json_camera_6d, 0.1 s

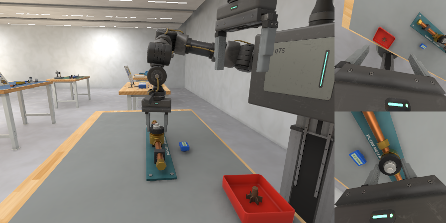R -41 68 756, -1 97 25, -100 -2 6, 56. L 149 -97 396, -1 97 24, -41 -22 88, 110. Base. Camera 331, 1 -97 -24
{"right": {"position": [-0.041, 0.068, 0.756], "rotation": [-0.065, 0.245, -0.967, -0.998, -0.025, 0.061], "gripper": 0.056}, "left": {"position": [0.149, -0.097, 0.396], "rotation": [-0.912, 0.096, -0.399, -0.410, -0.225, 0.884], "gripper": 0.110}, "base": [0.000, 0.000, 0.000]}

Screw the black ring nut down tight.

{"right": {"position": [-0.041, 0.067, 0.755], "rotation": [-0.526, 0.206, -0.825, -0.851, -0.136, 0.508], "gripper": 0.048}, "left": {"position": [0.149, -0.097, 0.395], "rotation": [-0.912, 0.095, -0.399, -0.410, -0.225, 0.884], "gripper": 0.110}, "base": [0.000, 0.000, 0.000]}
